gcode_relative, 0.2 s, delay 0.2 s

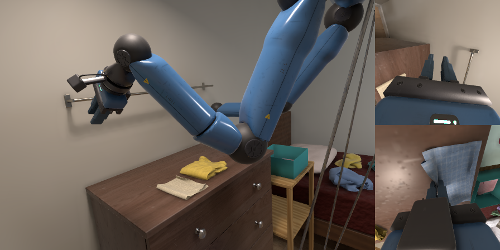R 607 -174 204, 1 -17 -98, 7 -98 17, 8. L 493 542 508, 81 12 -58, 59 -15 79, 22. Base. Camera -78 763 558, 70 -69 -18, -71 -70 -10

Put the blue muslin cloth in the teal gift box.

T1 G91 G1 X-0.3 Y0.2 Z6.4 A0.0 B0.0 C0.0 S7.4
